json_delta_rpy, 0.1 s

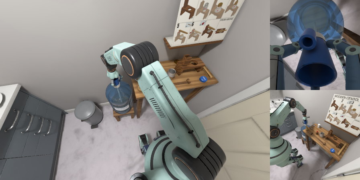R 541 263 16, 0 0 -100, -76 -65 1, 54, tips 0 -34 146, 31 18 146, -30 18 146. Base. Camera 39 196 685, 50 -10 -86, -20 -98 0

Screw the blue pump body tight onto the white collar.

{"arm": {"grip": 0.43, "thumb": {"thumb_x": 0.0, "thumb_y": -2.7, "thumb_z": 0.2}, "index": {"index_x": 2.9, "index_y": 0.4, "index_z": 0.1}, "middle": {"middle_x": -1.5, "middle_y": 1.6, "middle_z": 0.1}}}
